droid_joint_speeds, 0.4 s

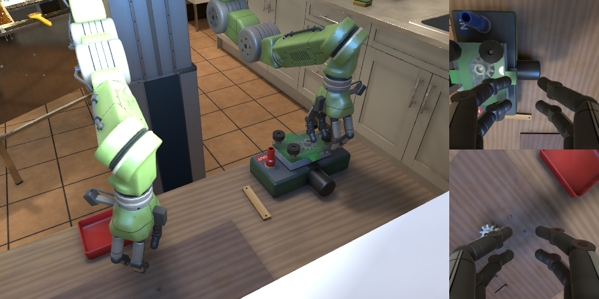R joints 5 29 52 16 130 125 -10, 623 -269 997, -8 -10 -99, -77 63 0, 30, tips 18 -23 147, 18 23 147, -18 23 147, -18 -23 147. L joints 4 0 66 48 64 -152 -120, 544 231 1024, 0 0 -100, 100 0 0, 34, tips 18 25 147, 18 -25 147, -18 -25 147, -18 25 147. Torso joints 802. Base. Camera 1061 -289 1548, -71 33 -61, 45 89 -3

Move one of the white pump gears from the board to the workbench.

[-0.02, 0.08, -0.07, -0.06, -0.01, -0.08, -0.22, 0.77, 0.000, 0.000, 0.000, 0.000, 0.000, 0.000, 0.000, 0.000, 0.000, 0.000, 0.000, 0.000, 0.00, 0.00, 0.00, 0.00, 0.00, 0.00, 0.00, 0.73, 0.000, 0.000, 0.000, 0.000, 0.000, 0.000, 0.000, 0.000, 0.000, 0.000, 0.000, 0.000, 0.000, 0.000, 0.000, 0.000]
